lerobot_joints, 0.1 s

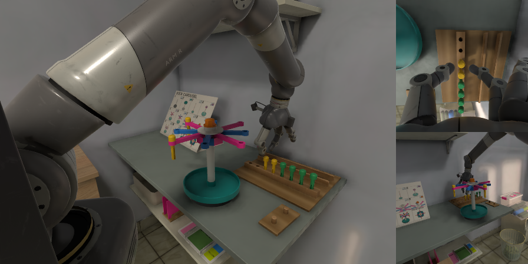R joints 65 47 17 74 -19 65 -11, 503 -523 123, 20 6 -98, 51 -86 5, 32, tips 0 -29 176, 30 122 160, 0 27 178, -30 124 157. Torso joints 696. Base. Camera -177 -198 444, 94 -9 -33, -11 -99 -4
{"j1.pos": 64.9, "j2.pos": 47.4, "j3.pos": 17.3, "j4.pos": 74.5, "j5.pos": -19.0, "j6.pos": 64.8, "j7.pos": -11.4, "grip.pos": 21, "thumb_x.pos": 0.0, "thumb_y.pos": -28.9, "thumb_z.pos": 175.9, "index_x.pos": 30.3, "index_y.pos": 121.8, "index_z.pos": 159.6, "middle_x.pos": 0.0, "middle_y.pos": 26.6, "middle_z.pos": 177.8, "ring_x.pos": -30.3, "ring_y.pos": 124.3, "ring_z.pos": 157.0, "t1.pos": 696.0, "forward.pos": 0.0, "left.pos": 0.0, "turn_left.pos": 0.0}

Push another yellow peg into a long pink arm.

{"j1.pos": 64.7, "j2.pos": 47.5, "j3.pos": 17.3, "j4.pos": 74.9, "j5.pos": -19.0, "j6.pos": 63.9, "j7.pos": -11.4, "grip.pos": 22, "thumb_x.pos": 0.0, "thumb_y.pos": -29.1, "thumb_z.pos": 175.7, "index_x.pos": 30.3, "index_y.pos": 125.7, "index_z.pos": 155.7, "middle_x.pos": 0.0, "middle_y.pos": 26.8, "middle_z.pos": 177.8, "ring_x.pos": -30.3, "ring_y.pos": 124.4, "ring_z.pos": 156.9, "t1.pos": 696.0, "forward.pos": -0.1, "left.pos": 0.0, "turn_left.pos": 0.0}
